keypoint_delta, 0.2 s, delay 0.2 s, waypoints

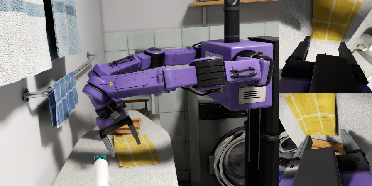R -113 409 1201, 23 97 4, -95 24 -18, 80. L -75 408 983, 33 94 6, 93 -34 17, 80. Base. Camera 612, -2 23 97, 100 7 0

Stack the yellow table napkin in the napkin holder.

R511470502498500500498500500 L510470502500500500500500500 B500500500
